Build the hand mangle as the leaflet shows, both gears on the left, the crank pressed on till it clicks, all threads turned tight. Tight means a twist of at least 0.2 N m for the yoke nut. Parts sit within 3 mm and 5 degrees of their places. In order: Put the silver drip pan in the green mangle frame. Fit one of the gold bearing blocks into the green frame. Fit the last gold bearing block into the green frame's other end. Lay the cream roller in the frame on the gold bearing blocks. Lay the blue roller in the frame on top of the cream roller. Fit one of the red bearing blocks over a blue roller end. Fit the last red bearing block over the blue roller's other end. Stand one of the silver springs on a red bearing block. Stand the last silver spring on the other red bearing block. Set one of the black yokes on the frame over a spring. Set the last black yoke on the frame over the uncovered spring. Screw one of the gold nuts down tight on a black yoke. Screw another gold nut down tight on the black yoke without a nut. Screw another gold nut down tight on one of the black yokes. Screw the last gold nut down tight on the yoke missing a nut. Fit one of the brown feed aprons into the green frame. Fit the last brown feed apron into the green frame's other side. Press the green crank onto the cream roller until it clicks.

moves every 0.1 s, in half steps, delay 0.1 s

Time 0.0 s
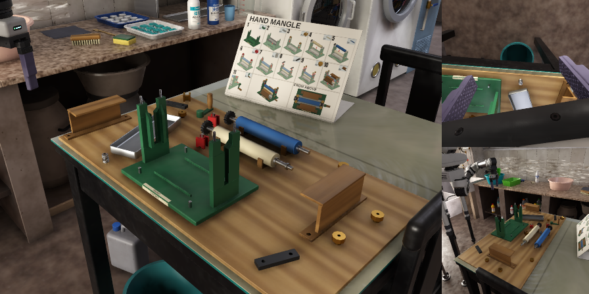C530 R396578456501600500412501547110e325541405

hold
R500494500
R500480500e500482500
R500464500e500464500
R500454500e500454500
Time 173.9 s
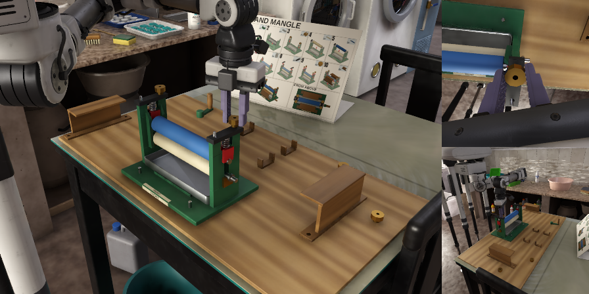C530 R509600454500600499583500445026e438543510

R500504500501624498500
R500502500501624498500
R501502498500624500500e506538505
R501502498500624500500
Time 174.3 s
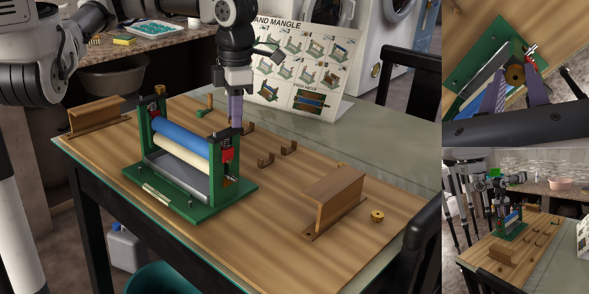C530 R509600454500600500509500400026e439550511

R501502498500622500500
R501502498501622498500
R500502500501624498500e498494499
R500502500501624498500
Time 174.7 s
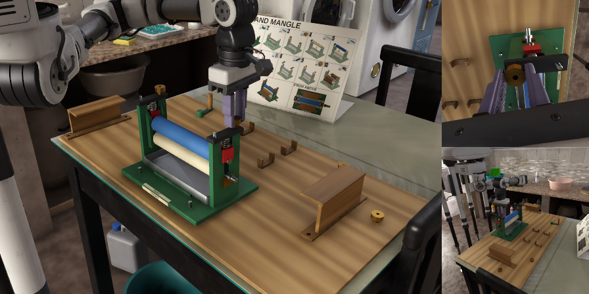C530 R509600454500600499428500430026e441556511

R501502498501622498500
R503502500501622498500
R503502500500622500500e497486500
R503500500501622498500
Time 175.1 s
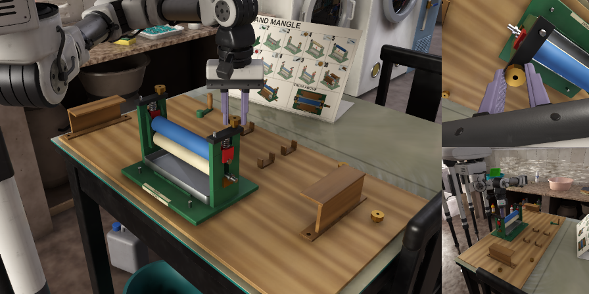C530 R509600454500600499401500513026e441557511

R503500500501622498500
R503500500501624498500e502510501
R503500500500622500500e497486500
R503500500501620498500
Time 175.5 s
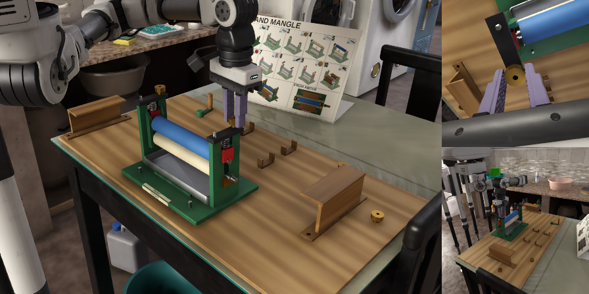C530 R509600454500600499448501585026e441556511

R503500500501606498500
R503500500500584500500
R503500500500550500500
hold
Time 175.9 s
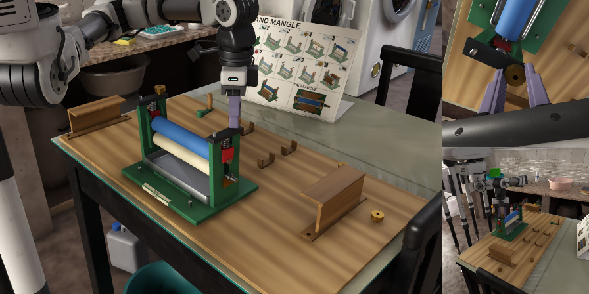C530 R509600454500600499515501599026e441557511

hold
hold
R500500500500500500500
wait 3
R500500500500500500510
hold
hold
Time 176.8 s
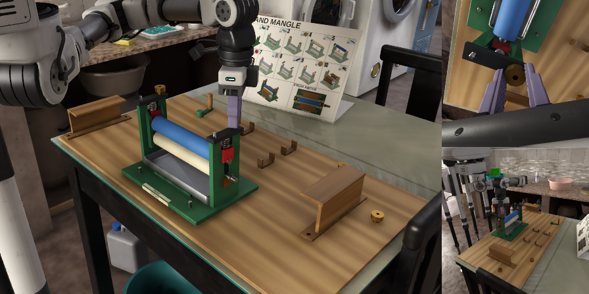C530 R509600454500600499519501598026e441557511

hold
hold
hold
R501500498500486500500
R503500500500456500500
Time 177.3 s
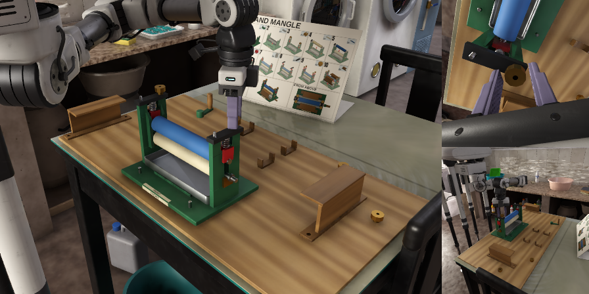C530 R509600454500600499519501598036e441557511

R502500501500426500500
R500500500500400500500
R500500500498384499500
R500500500500378500500
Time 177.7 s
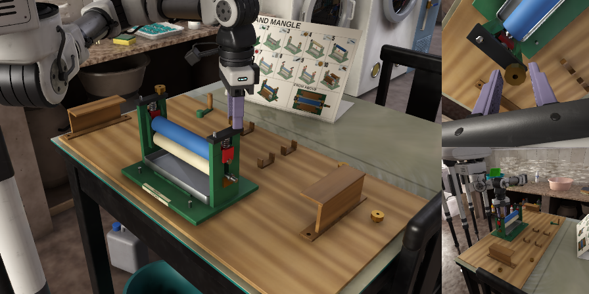C530 R509600454500600499470501595036e440554511

R500500500500378500500
R500500500500378500500
R499500502497378500500
R499500502497378500500
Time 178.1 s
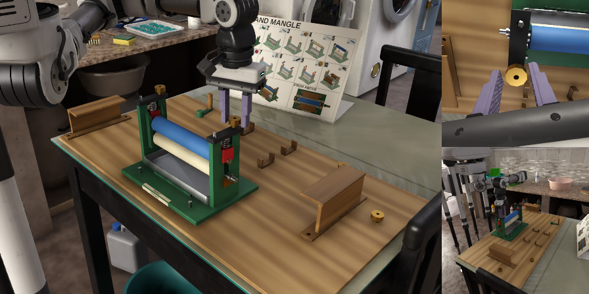C530 R509600454500600500407500537036e439547510

R500500500500378500500
R500500500500378500500
R500500500500378500500
R500498500499378502500
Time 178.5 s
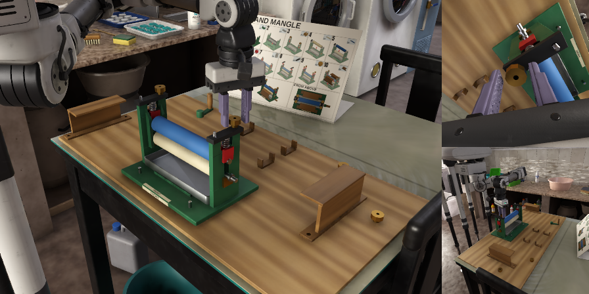C530 R509600454501600500413500451036e438540509

R500500500499378502500
R500500500500378500500e496482495
R500500500500378500500e496500502
R500500500500378500500e497498500
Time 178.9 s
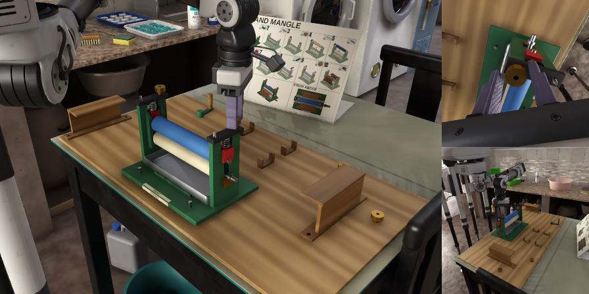C530 R509600454500600500484500401036e437533507

R500500500500378500500e498504503
R500498500500378500500e498496499
R500500500500378500500e500506503
R500500500500378500500e500500500
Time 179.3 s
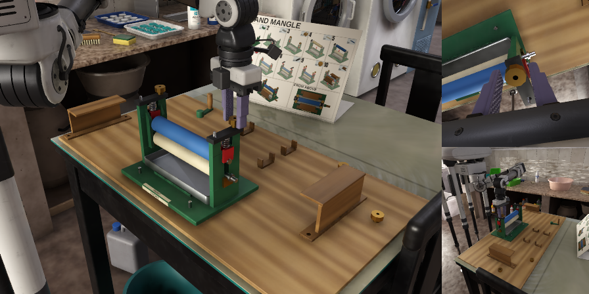C530 R509600454500600499567499425036e437533507

R500500500499378502500e502504501
R500500500499378502500e499502502
R500500500500384500500
R500500500500400500500
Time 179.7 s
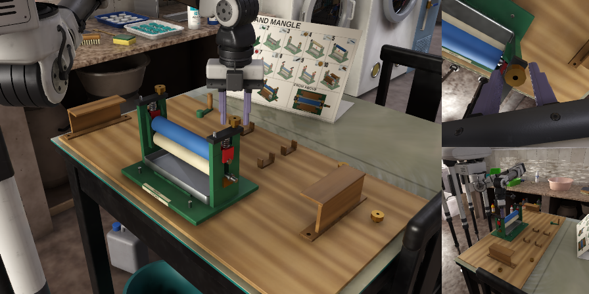C530 R509600454500600499600500505036e437534507

R500500500500424500500e496476492
R500500500499460502500
R500500500500488500464
R500500500500500500500
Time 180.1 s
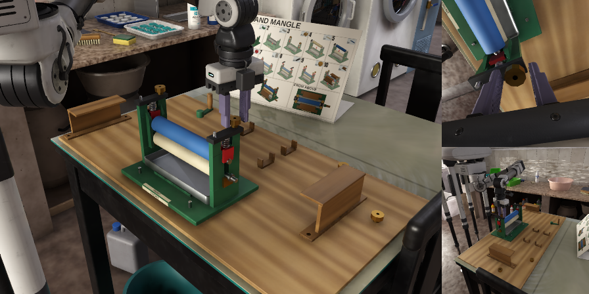C530 R509600454500600499582500557036e436529506

hold
hold
hold
hold
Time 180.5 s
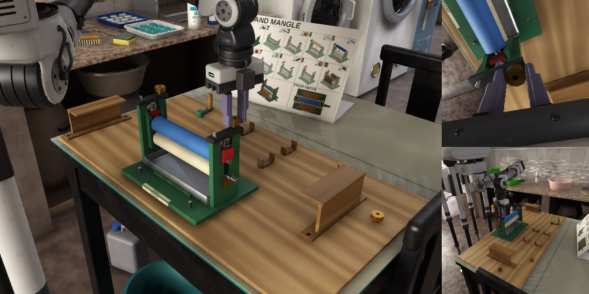C530 R509600454500600499582500557026e436529506

R500500500500512500500
R500500500500542500500
R500500500500576500500
R500500500501602498500
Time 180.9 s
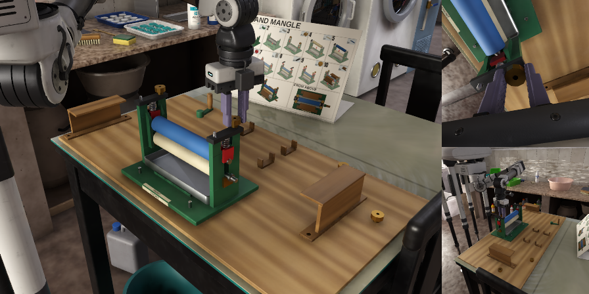C530 R509600454500600499589500546026e436531506

R500500500501614498500e506542512
R500500500500620500500
R500500500500622500500
R500500500501622498500
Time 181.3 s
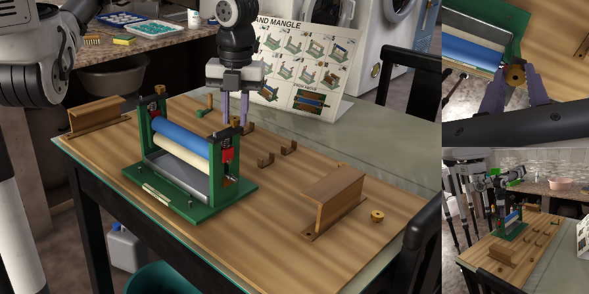C530 R509600454500600499595500468026e437539509

R500500500501622498500
R500500500500624500500e507540508
R500500500500624500500
R500500500500622500500
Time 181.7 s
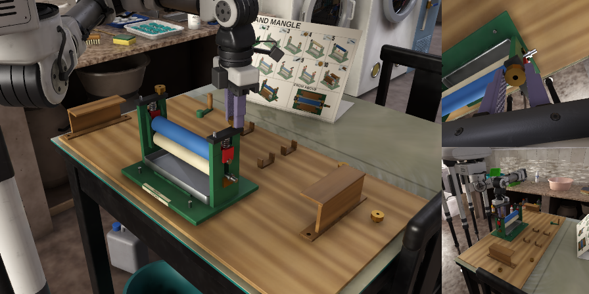C530 R509600454500600500534500406026e439546510

R500498500500622500500
R500498500500622500500
R501498498501622498500
R501498498501622498500e505534504
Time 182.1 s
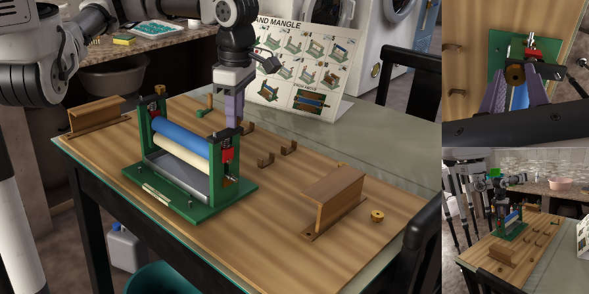C530 R509600454500600500449500414026e440552511

R500498500500622500500e502510501
R502500501500622500500e497492500
R502500501501622498500
R503498500501622498500
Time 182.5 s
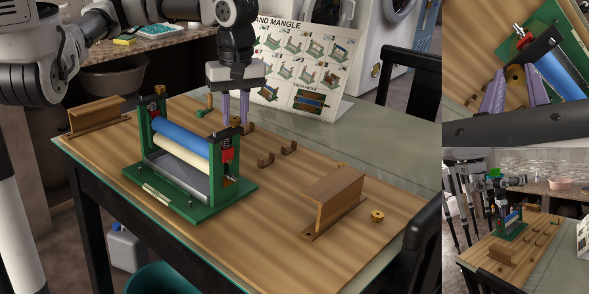C530 R509600454500600499401500486026e440555511

R503500500500622500500e496492502
R503500500498622499500e496482499
R503500500501622498500
R503500500501622498500
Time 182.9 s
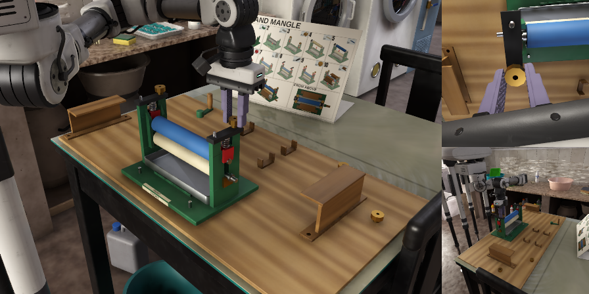C530 R509600454500600499427500568026e440554511

R503500500498616499500e496500502
R503500500498600499500e496484499
R503500500501576498500
R503500500501540498500
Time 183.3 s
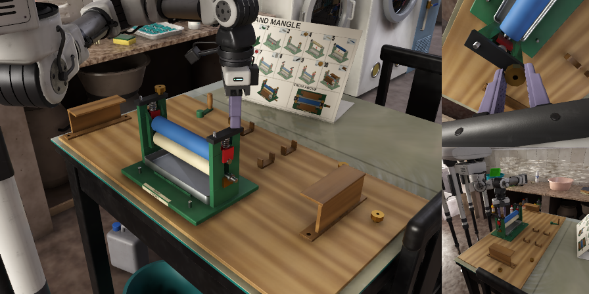C530 R509600454500600499500501600026e440554511

hold
hold
R500500500500500500500
hold
hold
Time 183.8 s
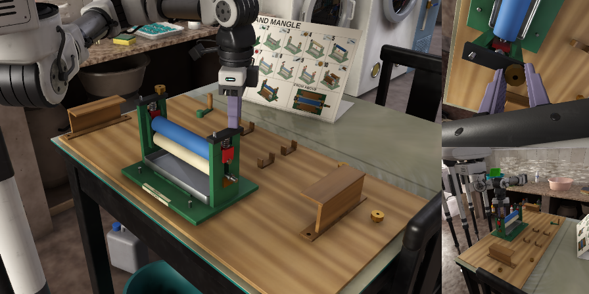C530 R509600454500600499519501598026e440554511

hold
R500500500500500500510
hold
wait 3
R501500498500478500500
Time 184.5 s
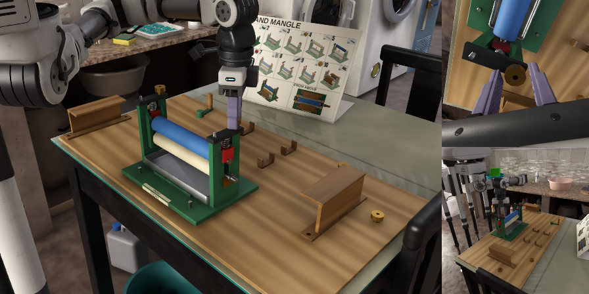C530 R509600454500600499519501598036e440554511

R501500498500446500500
R500500500500416500500
R500500500498394499500
R500500500498382499500
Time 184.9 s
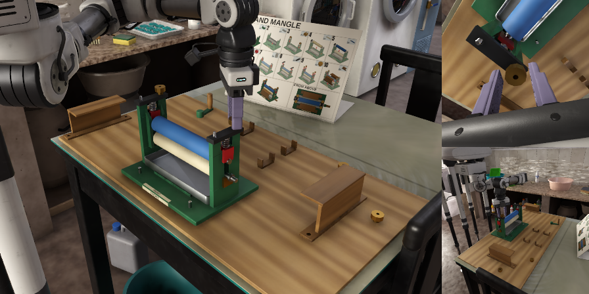C530 R509600454500600499474501597036e440552511

R500498500500378500500
R499500502499378502500
R500500500499378502500
R500500500500378500500
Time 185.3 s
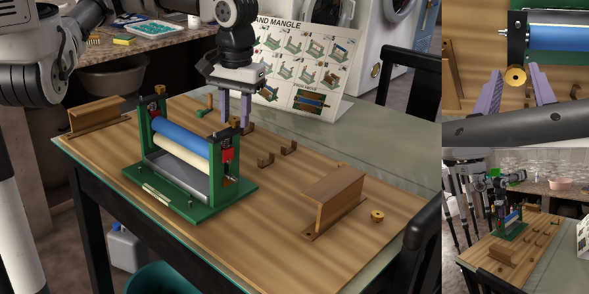C530 R509600454500600499409501541036e438546510

R500500500500378500500
R499500502498378499500
R500500500498378499500
R500500500499378502500
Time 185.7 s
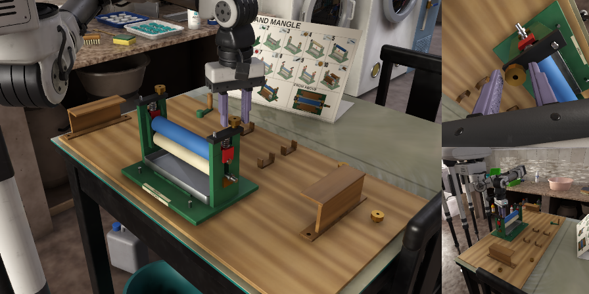C530 R509600454501600499411500455036e437538509

R500500500499378502500e501488496
R500500500500378500500e500500500
R500500500500378500500e499502502
R500500500500378500500e499502502
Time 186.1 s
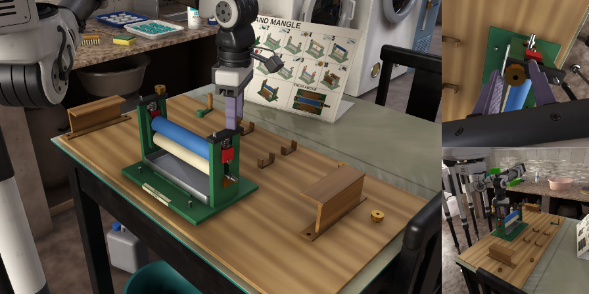C530 R509600454500600500479500402036e437534507

R500500500500378500500e498496499
R500500500500378500500e500506503
R500500500499378502500
R500500500499378502500e500506503
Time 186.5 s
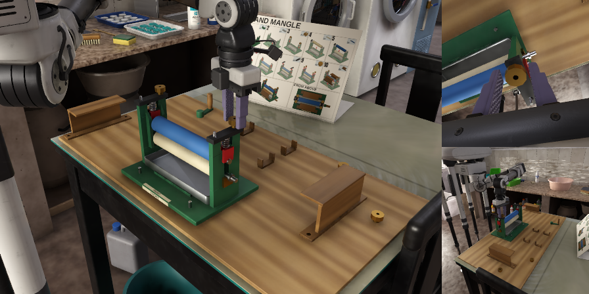C530 R509600454500600500563499422036e437534507

R500500500500378500500e500502500
R500500500500378500500e498496499
R500500500500378500500e497498500
R500500500500388500500
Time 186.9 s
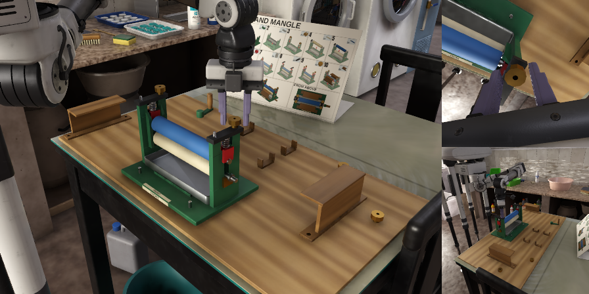C530 R509600454500600499600500501036e437533507

R500500500499404502500e498482493
R499498502499436502500
R500500500500472500464
hold
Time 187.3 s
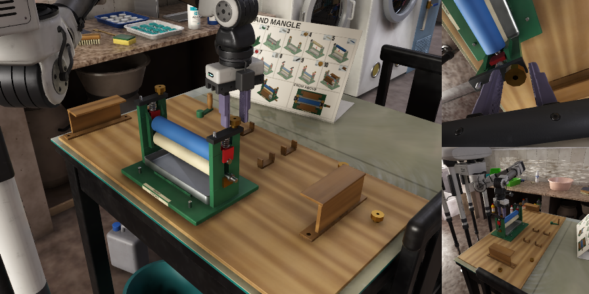C530 R509600454500600499583500556036e436531506

R500500500500500500500
hold
hold
hold
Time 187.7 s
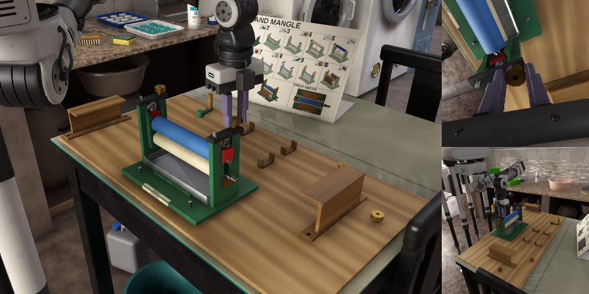C530 R509600454500600499582500557026e436530506

hold
R500500500500520500500
R500500500500552500500
R500500500500584500500
R500500500500606500500
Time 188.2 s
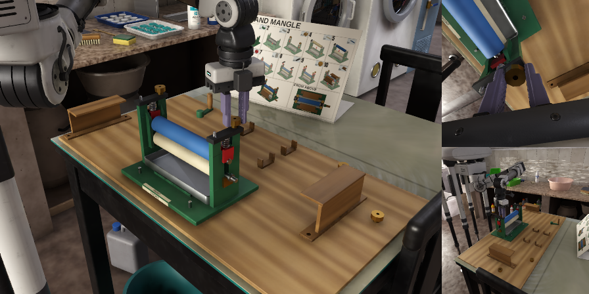C530 R509600454500600499594500535026e436532507

R500500500501618498500e509544512
R500500500501622498500
R500500500501622498500
R500500500500622500500
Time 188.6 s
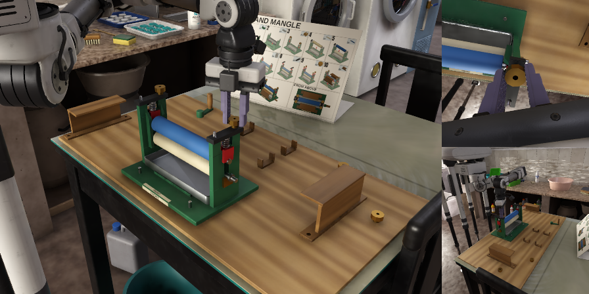C530 R509600454500600500588500452026e438540509

R500500500500622500500
R500500500500622500500e505536506
R500500500500622500500
R500500500501624498500
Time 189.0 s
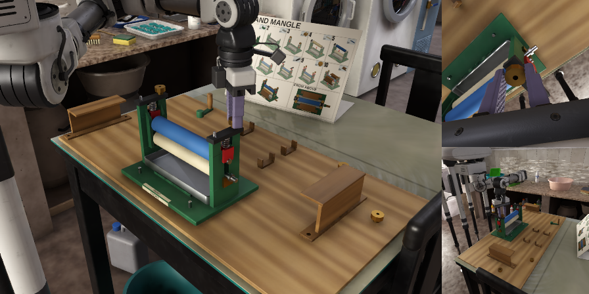C530 R509600454500600500518500402026e439547510

R500500500501624498500
R500500500500622500500e505532504
R500500500500622500500
R500500500500622500500
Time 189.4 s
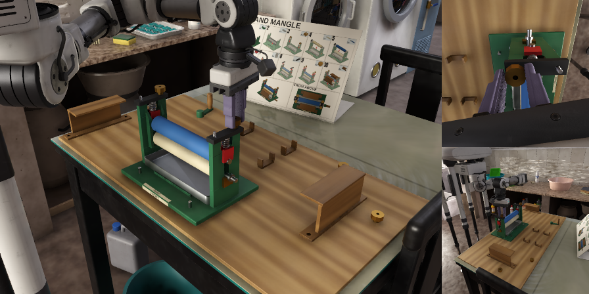C530 R509600454500600499434500425026e440554511

R500500500501622498500e498492499
R500500500501622498500
R502500501501622498500
R503500500500622500500e504514501
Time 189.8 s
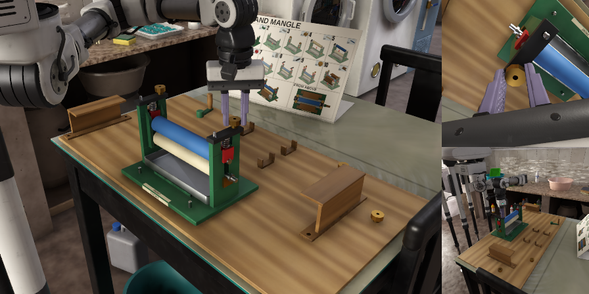C530 R509600454500600499400500504026e440555511

R502500501500622500500e498484499
R503500500501622498500
R503500500501622498500
R503500500501622498500e499502502
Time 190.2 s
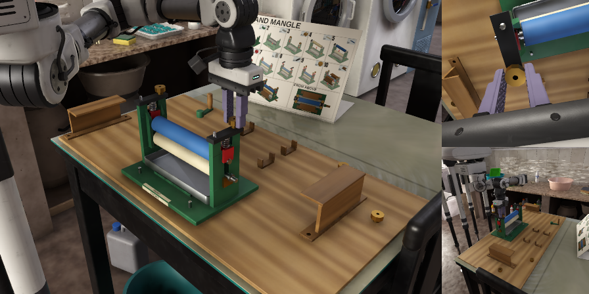C530 R509600454500600499440501580025e440555511

R503500500500612500500e498482499
R503500500500596500500
R503500500501564498500
R503500500500528497500
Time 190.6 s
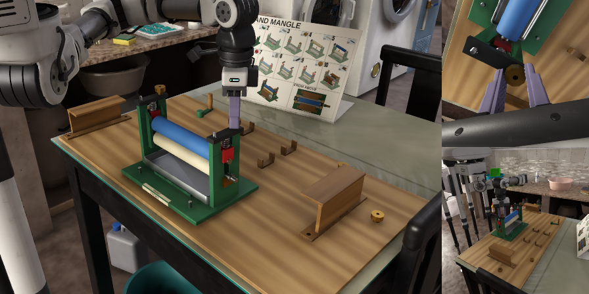C530 R509600454500600499512501599025e440555511

hold
hold
R503500500500500500510
hold
hold
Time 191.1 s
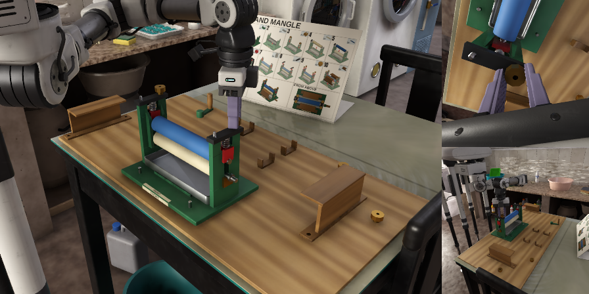C530 R509600454500600499518501598025e440555511

hold
R498500499500492500500
R498500499500464500500
R500500500500432500500
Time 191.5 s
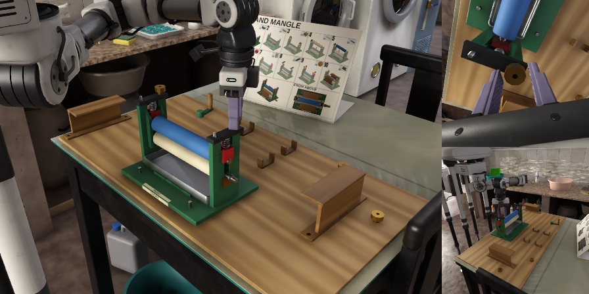C530 R509600454500600499516501599035e441555511

R500500500500404500500
R500500500500386500500
R499500502497378500500
R500500500497378500500
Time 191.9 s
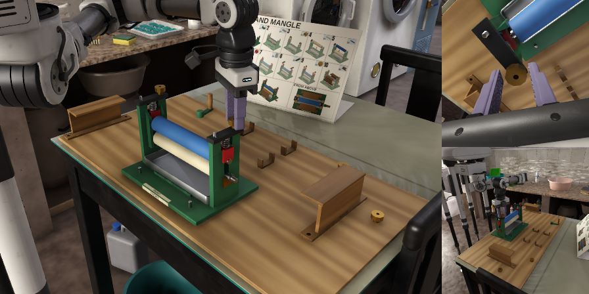C530 R509600454500600500454500589035e440551511

R500500500500378500500
R500500500500378500500
R499500502499378502500
R499500502499378502500
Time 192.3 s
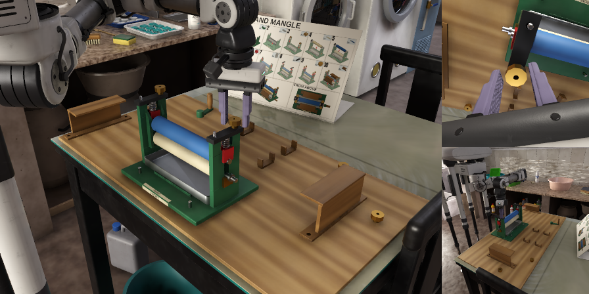C530 R509600454501600500402501520035e438544510

R500500500500378500500
R500500500500378500500
R500500500500378500500
R500498500500378500500e500490497
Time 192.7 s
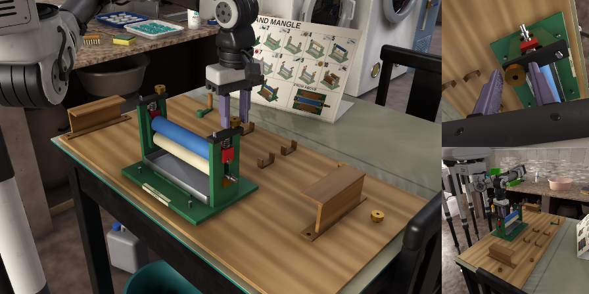C530 R509600454500600500423500436035e437536508

R500498500500378500500e496498502
R500500500498378499500e498498499
R500500500500378500500e499500502
R500500500500378500500e498496499
